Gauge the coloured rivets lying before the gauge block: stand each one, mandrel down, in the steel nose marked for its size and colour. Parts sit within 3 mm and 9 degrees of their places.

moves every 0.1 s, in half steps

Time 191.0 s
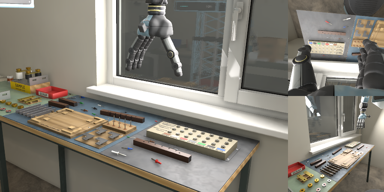C516 R512547508500600500417500555152t500408676i530590678m500590678r470590678e468371493

hold
Ri500503499r500503499
Ri500513494r500513494
Ri500520490r500520490
Ri500527483r500527483
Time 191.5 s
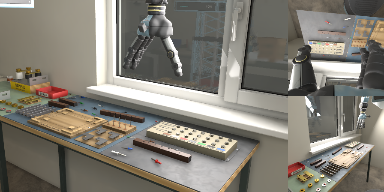C516 R512547508500600500417500555152t500408676i530602673m500590678r470602673e468371493

Ri500521485r500521485
Ri500513490r500513490
Ri500507494r500507494
hold
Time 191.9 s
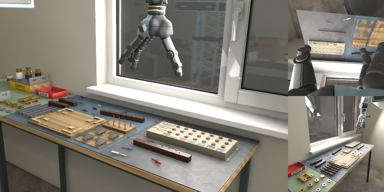C516 R512547508500600500417500555152t500407676i530624658m500590678r470624658e468371493

hold
R503494505500508500500t500504500m500497500
R506486513500518498500t500507500m500493500
R510478522501532496500t500510500m500490500
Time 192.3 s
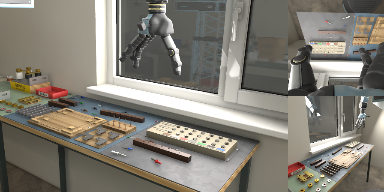C516 R513545509501600500421501562148t500413676i530625657m500584679r470625657e467370494

R511474528501544496500t500510499m500490499
R513472529502556498500t500509499m500490499
R513472527502562498500t500508500m500490500
R516474525502566498500t500507500m500490500
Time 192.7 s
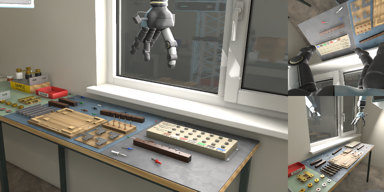C516 R515539515503600501452501588124t500424676i530625657m500571678r470625657e463367501

R514474525502566498500t500506500m500490500
R512476524504566499500t500507500m500489500
R510478522504566499500t500507500m500489500
R510478522504566501500t500508499m500489500
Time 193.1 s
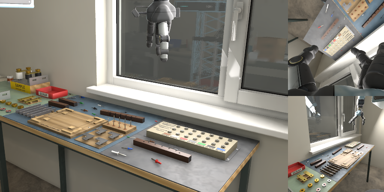C516 R518535520505600502498498600103t500432676i530625657m500558678r470625657e459365508

R510478522504566501500t500509499m500489500
R510478522506566501500t500509500m500489497e481494539
R511480520506566501500t500509500m500489492e481494539
R511480520506566501500t500509500m500489487
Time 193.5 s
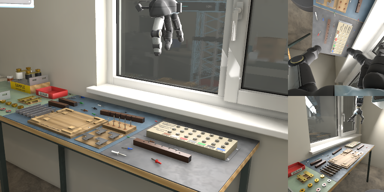C516 R520530524505600504543494590077t500442676i530625657m500542672r470625657e455363516

R511480520506564501500t500509500m500490486
R511480520506564501500t500509499m500490490
R511480520506566503500t500510494m500490495
R511480520506566503500t500511489m500490499
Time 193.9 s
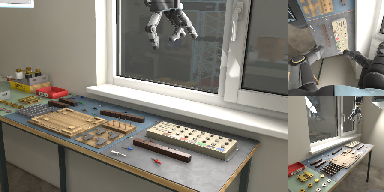C516 R522526528506600506579492560052t500454673i530625657m500529660r470625657e452363522

R511478520508566503500t500511485m500490500
R511478520508566503500t500510487m500490500
R510478522508566503500t500509492m500495500
R510478524508566503500t500507497m500496500
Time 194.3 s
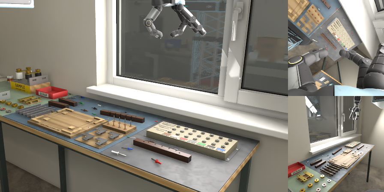C516 R524522533507599509598492517029t500467657i530625657m500520660r470625657e448362529

R512476524508564503500t500506500
R514474523509564504500t500505501
R514474525509566504500t500507501e480502535
R513474527509562506500
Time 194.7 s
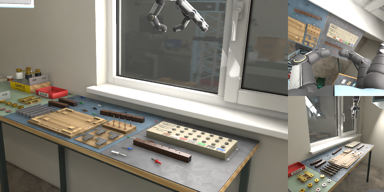C516 R527516538508599512596496471021t500474658i530625657m500518660r470625657e444362535

R513474529509554504500t500505500
R512476524508544503500t500505500
R511480518506532501500t500500499m500499499
R508486514504520501500t500502499i500497503m500495498r500497503
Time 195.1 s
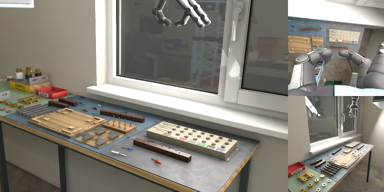C516 R529512543510599514583500445017t500477658i530625657m500517660r470625657e441362539

Rt500501500i500500501m500499500r500500501
Rt500501500m500499500
Rt500502500m500503501
Ri500501499r500501499
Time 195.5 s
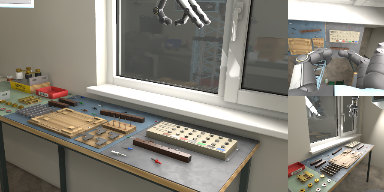C516 R530511543510598514582500443014t500479658i530623658m500517660r470623658e441362540

hold
R498504500
R500512498i500502498r500502498e500514502
R500524500e498526502
R500532500e498534502
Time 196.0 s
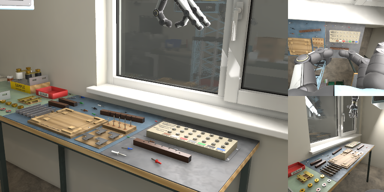C516 R530513543510598514583500444015t500480658i530623659m500518660r470623659e441365540

R500538500e500538500
R500546500e502544500
R500556500e504550501
R500556500e504550501
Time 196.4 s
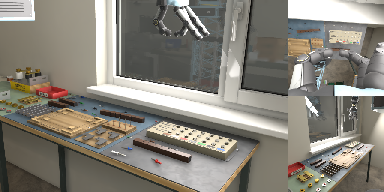C516 R530523543510598514583500444015t500480658i530623659m500518660r470623659e441373540

R498548500e502546500
R500542500r500503497e500542498
R500542500e500542498
R500542500e498544500
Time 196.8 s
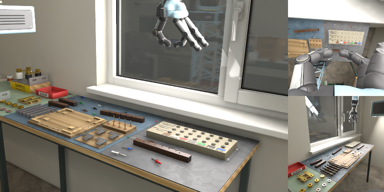C516 R529533543510598514583500444015t500480658i530623659m500518660r470623659e442383540

R500542500e498544500
R500544500e500544500
R500544500e500544500
R500546500e500546500
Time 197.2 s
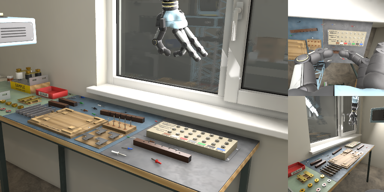C516 R530542543510598514583500444015t500480658i530623659m500518660r470622659e442392540

R500544500e498544500
R498546500e500546500
R500544500e498544500
R500546500e500546500
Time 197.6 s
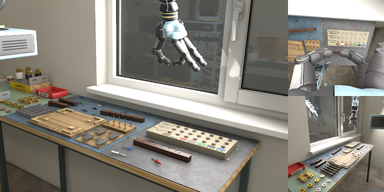C516 R529551543510598514583500444015t500480658i530623659m500518660r470622659e441401540

R500542500e498544500
R500544500e500544500
R500544500e500544500
R500546500e502546500
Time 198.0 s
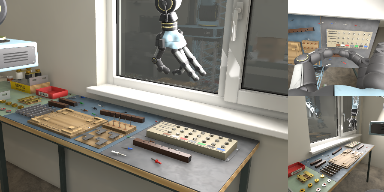C516 R530560543510598514583500444015t500480658i530623659m500518660r470622659e441410540

R500544500e500544500
R500542500e500544500
R500540500e498542500
R500542500e498544500
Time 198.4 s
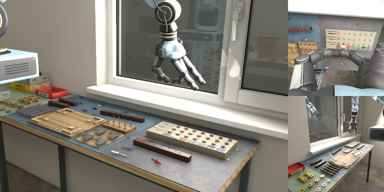C516 R530569543510598514583500444015t500480658i530623659m500518660r470622659e441419540

R500544500e498544500
R498546500e500546500
R498546500e500544500
R500542500e498544500
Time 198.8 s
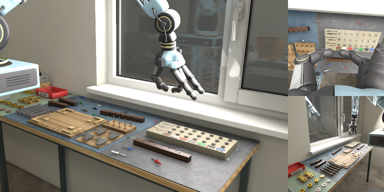C516 R529578543510598514583500444015t500480658i530623659m500518660r470622659e441428540

R500534500e494540499
R500524500e494532499
R500514498e496518499
hold
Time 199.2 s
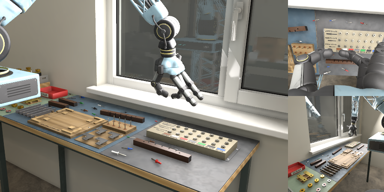C516 R529584543510598514582500443015t500480658i530623659m500518660r470622659e440434540

hold
hold
hold
hold
R500498500505508505500
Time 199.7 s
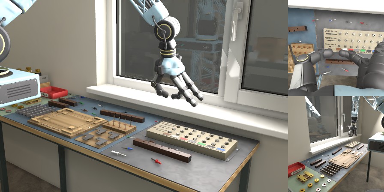C516 R530584543510598515582500443015t500480658i530623659m500518660r470622659e440434540

R500496500508518510500
R505498497513528517500
R507502495517534521500
R509508494520538526500
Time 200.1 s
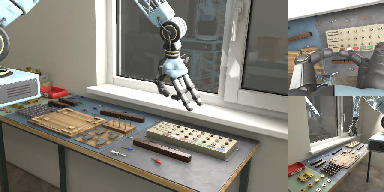C516 R530584543501597523568516428015t500480658i530623659m500518660r470622659e444436538

R510512492519542530500
R509516494518544534500
R509518494518544538500
R510522492517542540500
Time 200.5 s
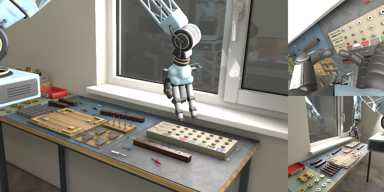C516 R532587541487592536537538415015t500480658i530623659m500518660r470622659e455444535

R510524492517540540500
R510526492517540540500
R508526491515538541500
R506524491513534539500
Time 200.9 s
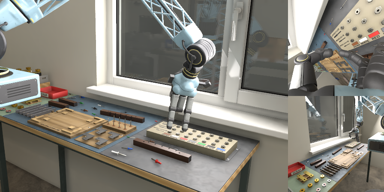C516 R533591540474582551500553415015t500480658i530623659m500518660r470622659e468455529

R503522494512528535500
R501518496510520526500
R499514496507514519500e526534488
R500508500504508511500
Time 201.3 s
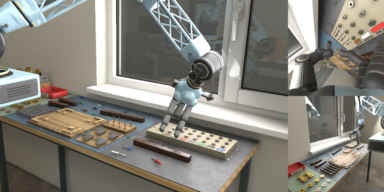C516 R533595539467574559479555419015t500480658i530623659m500518660r470622659e475463525

hold
hold
hold
R483510505
R465522512
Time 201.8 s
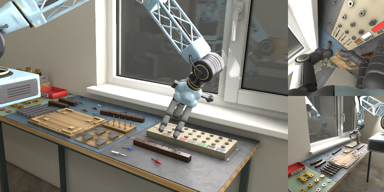C516 R532595540467573560478556420015t500480658i530623659m500518660r470622659e476464525

R456528519
R458528517
R470528511
R482530501
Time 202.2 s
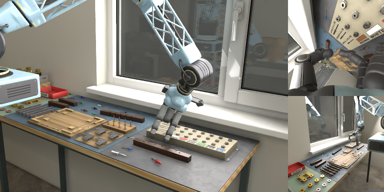C516 R524601543468573560478556420015t500480658i530623659m500518660r470622659e475464527

R491526496
R495522495
R496516497
R498514500
